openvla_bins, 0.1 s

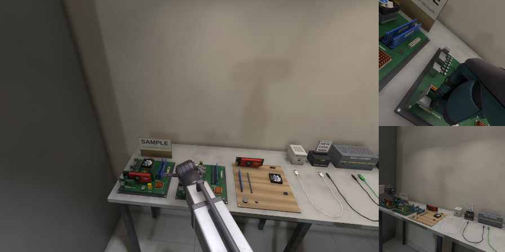R -19 287 897, -4 86 50, 12 -50 86, 0, tips 15 43 120, 24 52 120, 6 52 122, -8 29 64, -17 31 57. Base. Camera 782, 0 -85 -52

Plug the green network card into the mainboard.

128 130 128 128 128 128 1 128 128 128 128 128 128 128 128 128 128 128 128 128 128 128 128 128 128
